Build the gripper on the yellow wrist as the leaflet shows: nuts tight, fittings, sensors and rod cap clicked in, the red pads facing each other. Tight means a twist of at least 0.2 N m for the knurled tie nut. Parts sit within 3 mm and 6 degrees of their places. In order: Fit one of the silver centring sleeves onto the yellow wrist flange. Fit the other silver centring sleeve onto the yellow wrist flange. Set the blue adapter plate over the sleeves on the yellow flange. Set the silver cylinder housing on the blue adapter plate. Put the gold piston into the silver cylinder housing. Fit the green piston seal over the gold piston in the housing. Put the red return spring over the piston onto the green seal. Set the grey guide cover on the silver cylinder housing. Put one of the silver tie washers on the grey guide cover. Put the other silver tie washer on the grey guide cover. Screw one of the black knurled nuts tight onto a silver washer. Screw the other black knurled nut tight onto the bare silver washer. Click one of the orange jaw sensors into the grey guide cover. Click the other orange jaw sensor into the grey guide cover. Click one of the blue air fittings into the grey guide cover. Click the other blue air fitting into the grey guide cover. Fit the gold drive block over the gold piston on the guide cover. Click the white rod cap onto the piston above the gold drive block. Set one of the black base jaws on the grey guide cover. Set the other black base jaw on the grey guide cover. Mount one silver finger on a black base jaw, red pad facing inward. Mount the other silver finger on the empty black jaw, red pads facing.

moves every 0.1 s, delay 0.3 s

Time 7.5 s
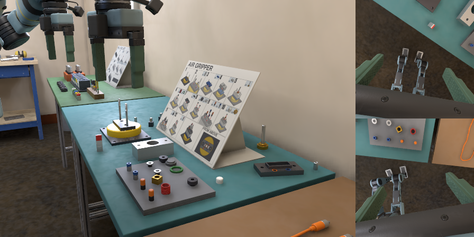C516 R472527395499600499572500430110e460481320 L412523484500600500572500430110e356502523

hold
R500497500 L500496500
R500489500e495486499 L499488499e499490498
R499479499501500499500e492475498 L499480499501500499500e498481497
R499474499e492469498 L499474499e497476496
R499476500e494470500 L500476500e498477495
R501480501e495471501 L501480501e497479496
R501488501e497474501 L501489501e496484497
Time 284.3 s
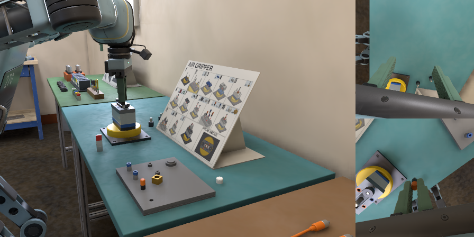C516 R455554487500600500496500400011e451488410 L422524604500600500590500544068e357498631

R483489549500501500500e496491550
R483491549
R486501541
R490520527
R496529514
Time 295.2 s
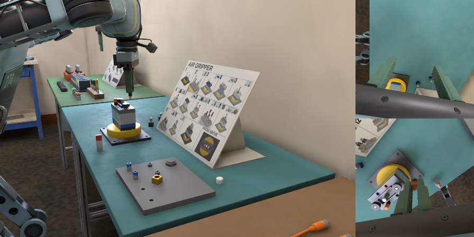C516 R458550506500600500494500400011e452485432 L422524604500600500590500544068e357498631

R497528516
R499525506e501509507
R501516501
hold
R500501500
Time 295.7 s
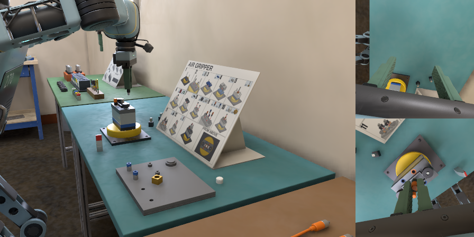C516 R454554522500600499494499400011e452489446 L422524604500600500590500544068e357498631

hold
hold
hold
R500508500500500499500
R500516500
R500515500
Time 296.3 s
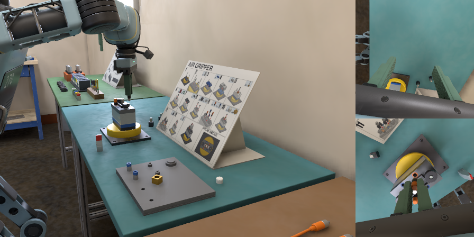C516 R454558523500600500494500400011e452490446 L422524604500600500590500544068e357498631

R500510500
hold
R500502499
hold
R500500500
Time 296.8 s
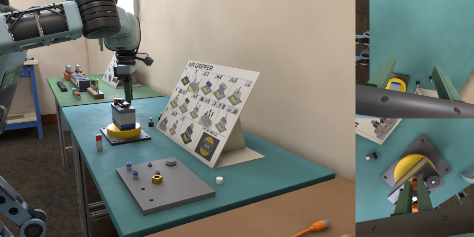C516 R454564523501600500494500400011e452493447 L422524604500600500590500544068e357498631

hold
R500503500
R500506500
R500506500
R500505500
hold
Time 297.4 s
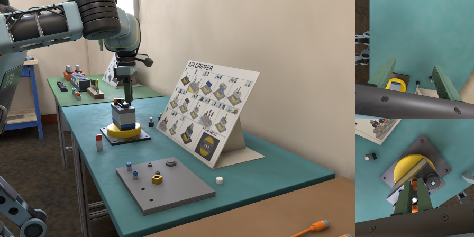C516 R454565523501600500494500400011e452493447 L422524604500600500590500544068e357498631

hold
R500502500499500500500
R500500500
R500499500
hold
R500498500
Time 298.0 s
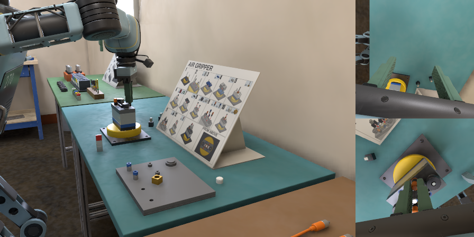C516 R454566523501600499494499400011e452494447 L422524604500600500590500544068e357499631

hold
hold
R500498500500500499514
R500498500500500499506
hold
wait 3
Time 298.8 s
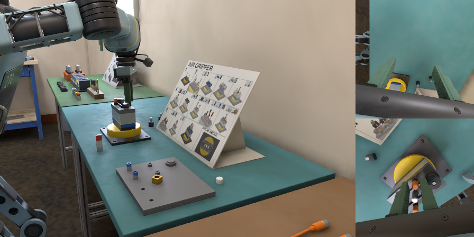C516 R454565523502600500494500400017e452493447 L422524604500600500590500544068e357498631

R500496500
R500488500
R500477497
R501468491e498482487
R502473479500501501500e499482477
R505490463e502490463
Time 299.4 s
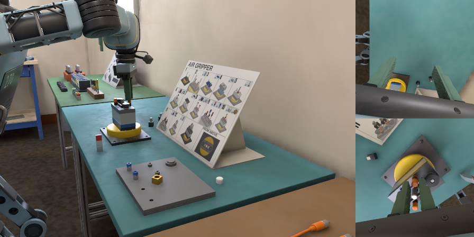C516 R454561523502600499494499400017e452492447 L422524604500600500590500544068e357498631

R507503452500501500500
R507511449500502500500
R507511451500502500500
R506512450500502501500
R506512450500502501500e492504453
